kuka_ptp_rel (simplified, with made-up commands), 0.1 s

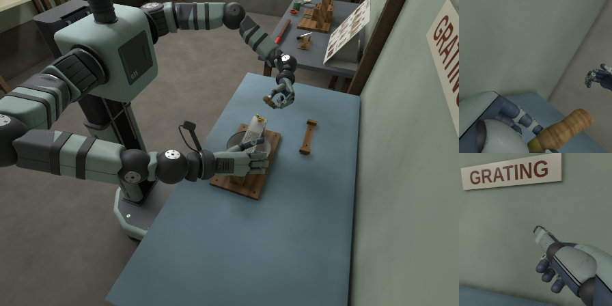R joints 126 66 38 103 -7 -8 -26, 586 -221 286, 23 82 -53, 96 -9 27, 0, tips 54 81 67, 19 68 89, 4 71 93, -11 66 89. L joints 96 29 45 62 -43 -45 15, 583 45 247, -49 -84 -23, -87 49 4, 10, tips 13 -23 105, 13 -53 105, 6 -37 54, -8 -36 48. Torso joints 741. Base. Camera 674 -624 751, -22 62 -75, 94 34 1

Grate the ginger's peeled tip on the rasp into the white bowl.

R: PTP_REL {A1 -3.80, A2 -1.48, A3 1.85, A4 -0.48, A5 -4.20, A6 0.92, A7 4.74}
L: PTP_REL {A1 -1.09, A2 0.59, A3 2.23, A4 2.82, A5 -0.21, A6 3.12, A7 2.49}
L: GRIP(0.0)
